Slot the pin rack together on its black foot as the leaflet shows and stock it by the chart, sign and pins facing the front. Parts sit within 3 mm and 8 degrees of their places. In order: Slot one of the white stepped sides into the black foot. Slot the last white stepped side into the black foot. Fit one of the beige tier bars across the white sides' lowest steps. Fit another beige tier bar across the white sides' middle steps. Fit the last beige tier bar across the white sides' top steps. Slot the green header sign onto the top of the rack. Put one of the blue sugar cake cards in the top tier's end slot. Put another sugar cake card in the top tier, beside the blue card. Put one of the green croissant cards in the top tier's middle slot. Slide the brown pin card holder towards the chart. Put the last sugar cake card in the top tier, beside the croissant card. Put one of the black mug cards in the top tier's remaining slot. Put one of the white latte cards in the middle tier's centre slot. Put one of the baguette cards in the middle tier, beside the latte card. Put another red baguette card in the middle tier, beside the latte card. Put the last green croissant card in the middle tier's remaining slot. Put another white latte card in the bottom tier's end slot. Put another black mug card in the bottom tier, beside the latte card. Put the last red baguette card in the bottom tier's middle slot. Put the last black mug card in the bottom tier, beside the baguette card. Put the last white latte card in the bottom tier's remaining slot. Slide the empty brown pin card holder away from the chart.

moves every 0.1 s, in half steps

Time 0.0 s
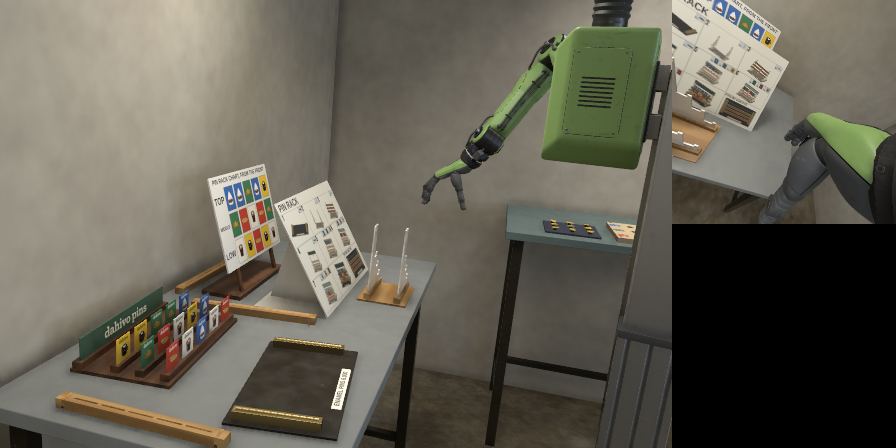C513 R586580678500600500413500549096t515488623i521606624m504606625r487607622e650472661

hold
E509500
E531499
E562499
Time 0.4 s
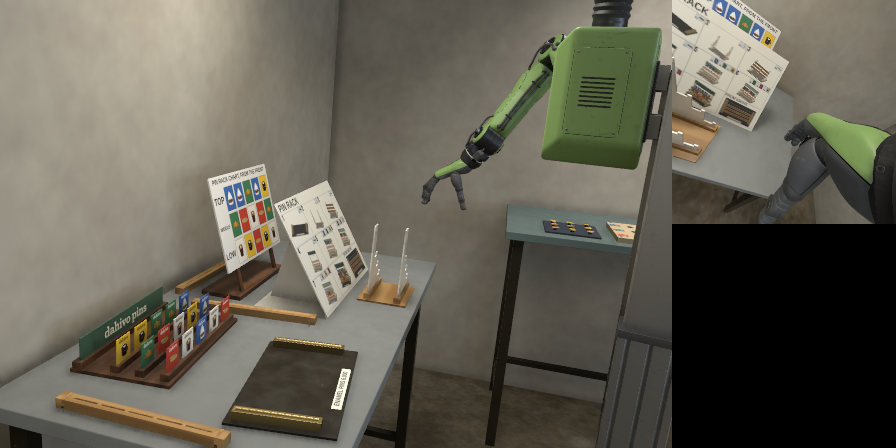C513 R586580678500600500413500549096t515488623i521606624m504606625r487607622e650472661

E595498
E622498
E639498
E645497
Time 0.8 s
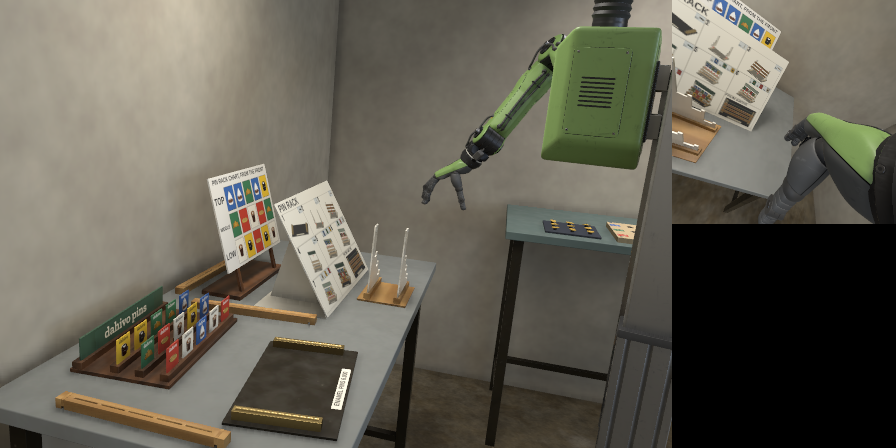C513 R586580678500600500413500549096t515488623i521606624m504606625r487607622e650472661

E637497
E618498
E588499
E553499
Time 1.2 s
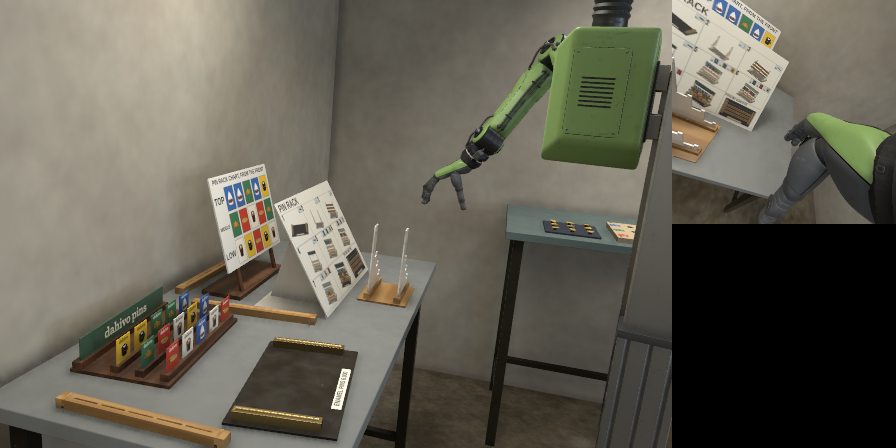C513 R586580678500600500413500549096t515488623i521606624m504606625r487607622e650472661

hold
hold
hold
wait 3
E499500
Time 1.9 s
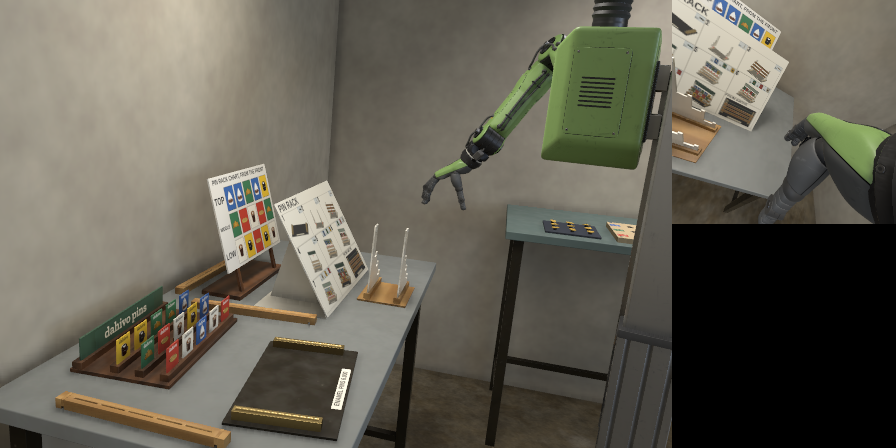C513 R586580678500600500413500549096t515488623i521606624m504606625r487607622e650472661

E490500
E473500
E450500
E425500
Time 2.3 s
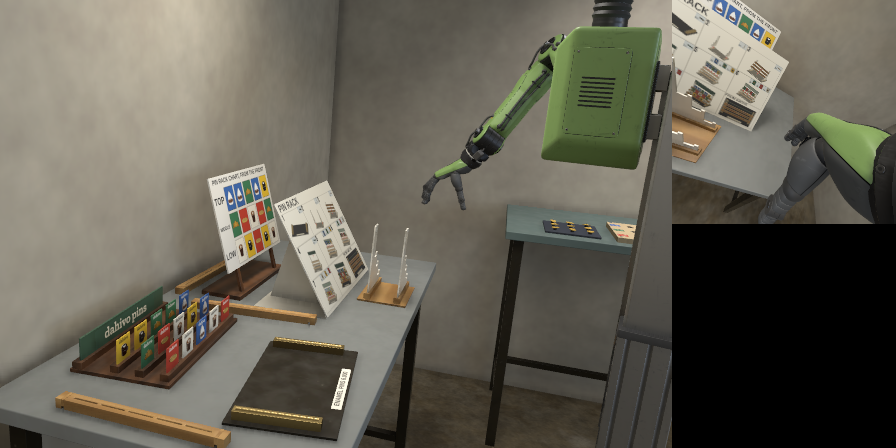C513 R586580678500600500413500549096t515488623i521606624m504606625r487607622e650472661

E400500
E378500
E359500
E344500
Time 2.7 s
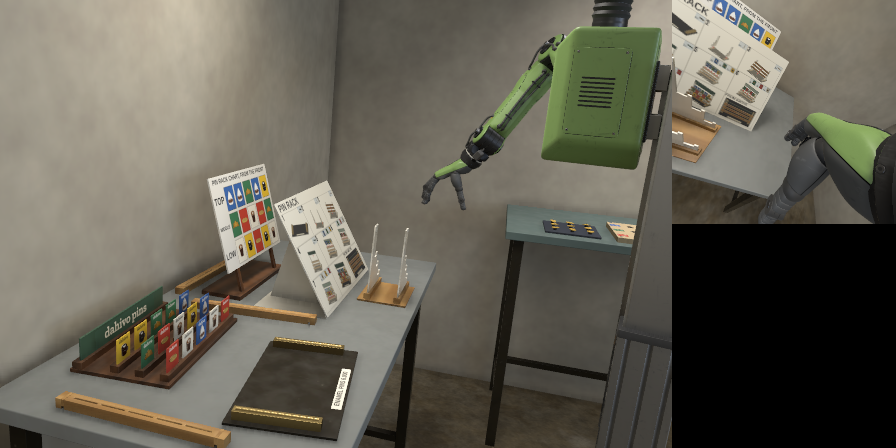C513 R586580678500600500413500549096t515488623i521606624m504606625r487607622e650472661

E332500
E324500
E320500
E320500
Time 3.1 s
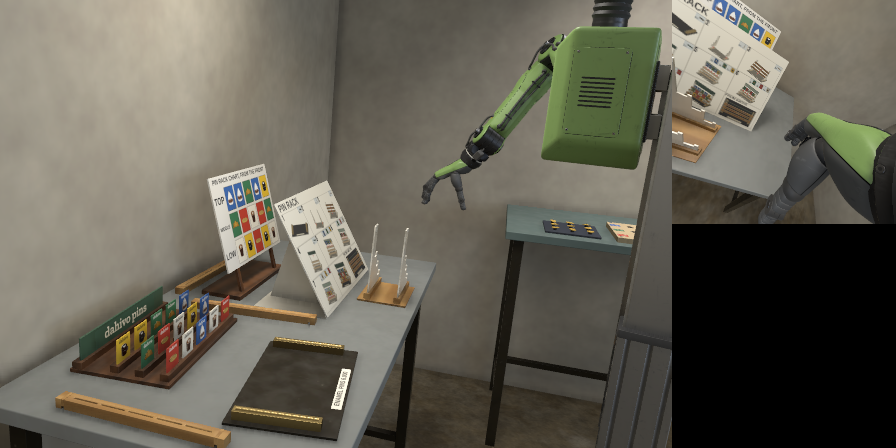C513 R586580678500600500413500549096t515488623i521606624m504606625r487607622e650472661

E325500
E334500
E347500
E364500
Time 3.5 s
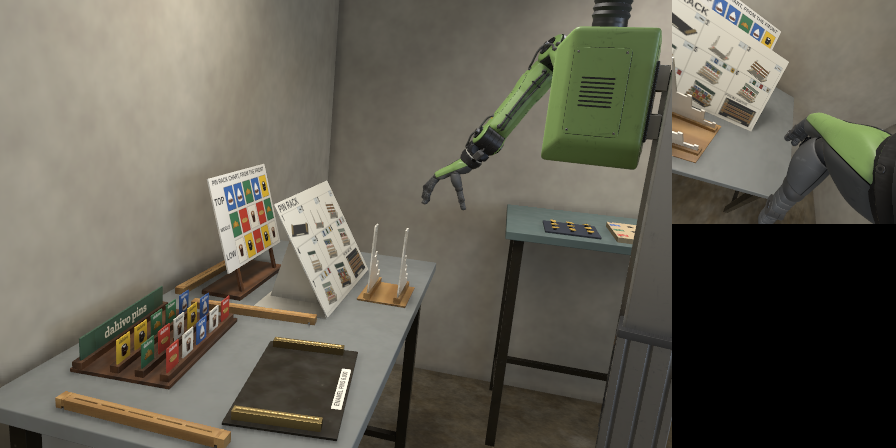C513 R586580678500600500413500549096t515488623i521606624m504606625r487607622e650472661

E384500
E406500
E431500
E457500
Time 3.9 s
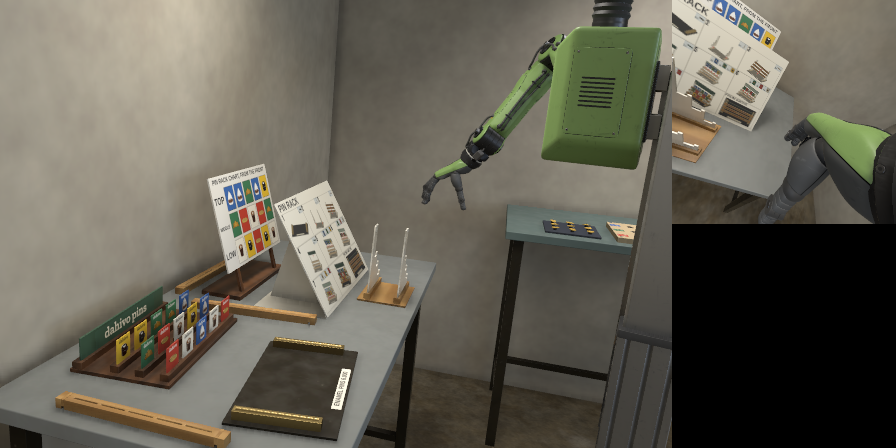C513 R586580678500600500413500549096t515488623i521606624m504606625r487607622e650472661

hold
hold
hold
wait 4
E508500
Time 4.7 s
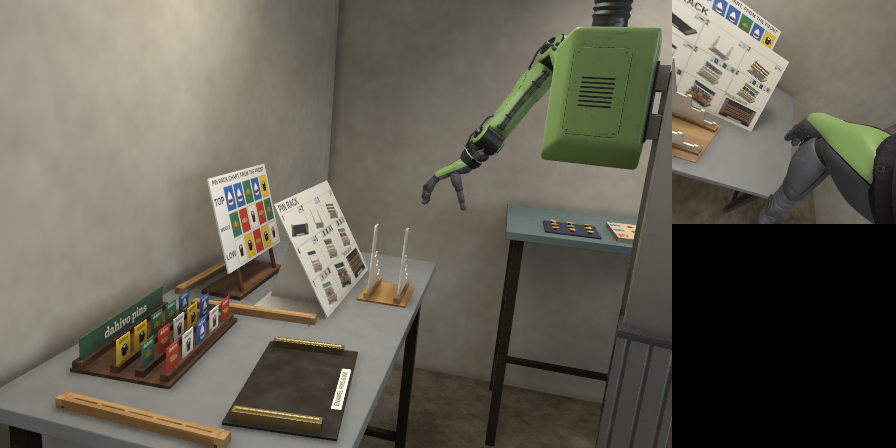C513 R586580678500600500413500549096t515488623i521606624m504606625r487607622e650472661

E525501
E551501
E578502
E605502
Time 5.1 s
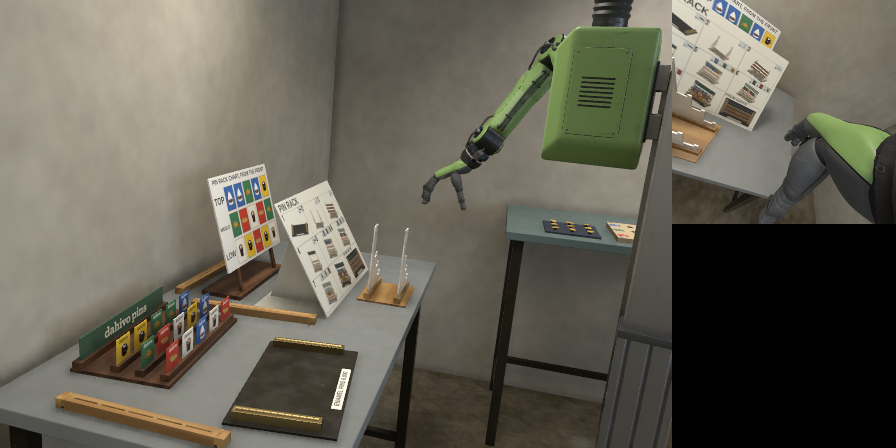C513 R586580678500600500413500549096t515488623i521606624m504606625r487607622e650472661

E629503
E648503
E661503
E669504
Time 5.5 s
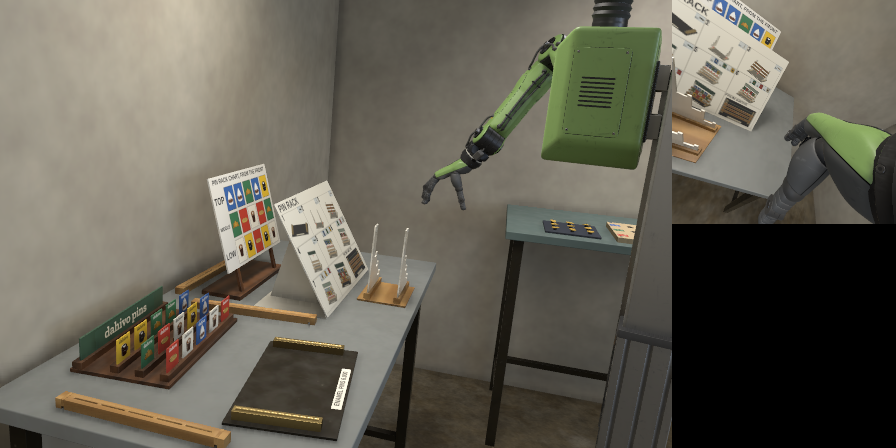C513 R586580678500600500413500549096t515488623i521606624m504606625r487607622e650472661

E671504
E667504
E656503
E640503
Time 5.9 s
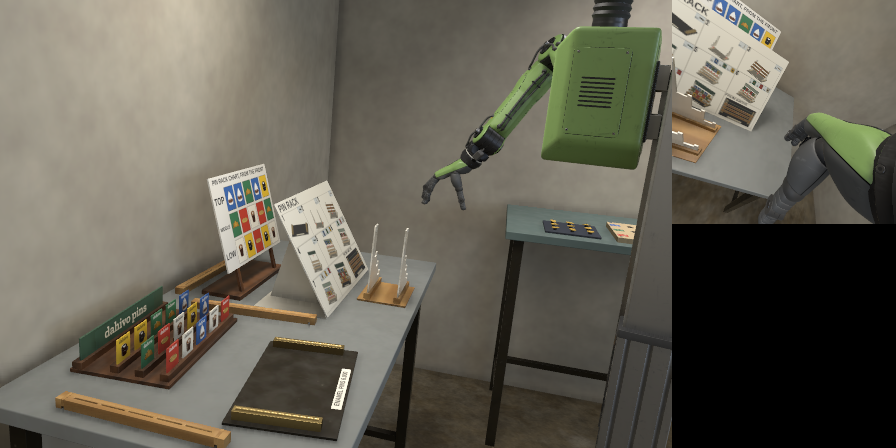C513 R586580678500600500413500549096t515488623i521606624m504606625r487607622e650472661

E619502
E593502
E565501
hold
